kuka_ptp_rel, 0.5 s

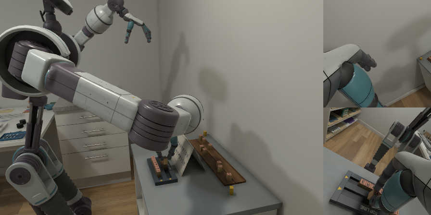R joints 81 41 -87 101 105 -98 -115, 494 -146 82, -4 0 -100, -100 7 4, 4, tips 22 40 153, 24 73 155, 9 56 79. L joints 18 89 37 123 90 -92 32, 481 463 584, 0 0 -100, -100 0 0, 119, tips 21 14 152, 30 -130 154, 6 -130 154. Torso joints 531. Base. Camera 278 -1091 619, 20 93 -30, 97 -22 -3

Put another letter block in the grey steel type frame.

R: PTP_REL {A1 -0.15, A2 0.06, A3 -0.10, A4 0.43, A5 -1.01, A6 0.68, A7 0.16}
R: GRIP(0.0)
